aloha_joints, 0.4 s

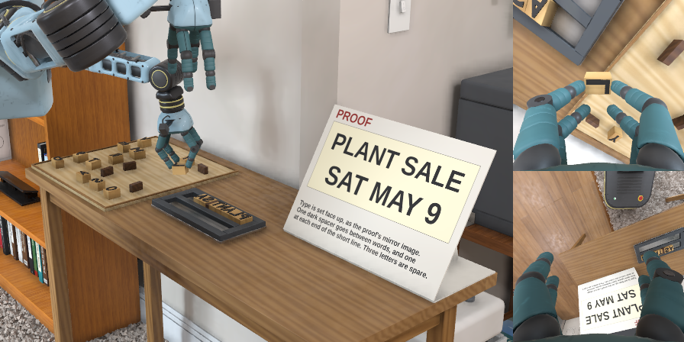R joints 134 74 -105 125 -64 106 143, 343 -279 426, 0 0 -100, 0 100 0, 112, tips 19 -66 131, 19 66 131, -19 66 131, -19 -66 131. L joints 30 57 -52 108 53 -78 12, 438 273 78, 13 0 -99, -85 52 -11, 30, tips 19 23 131, 19 -24 131, -19 -19 130, -19 20 130. Torso joints 737. Base. Camera 47 -1586 736, 28 90 -34, 95 -30 0
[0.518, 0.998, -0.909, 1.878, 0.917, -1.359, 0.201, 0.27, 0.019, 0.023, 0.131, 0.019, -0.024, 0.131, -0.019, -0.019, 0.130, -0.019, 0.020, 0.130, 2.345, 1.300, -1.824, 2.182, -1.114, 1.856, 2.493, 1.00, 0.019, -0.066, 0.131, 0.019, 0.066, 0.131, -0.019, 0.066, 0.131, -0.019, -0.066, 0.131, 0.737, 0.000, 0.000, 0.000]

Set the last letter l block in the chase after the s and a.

[0.489, 0.675, -0.903, 1.847, 0.626, -1.614, 1.117, 0.13, 0.019, 0.017, 0.130, 0.019, -0.015, 0.129, -0.019, -0.015, 0.130, -0.019, 0.016, 0.130, 2.345, 1.301, -1.824, 2.182, -1.114, 1.856, 2.493, 1.00, 0.019, -0.066, 0.131, 0.019, 0.066, 0.131, -0.019, 0.066, 0.131, -0.019, -0.066, 0.131, 0.737, 0.000, 0.000, 0.000]
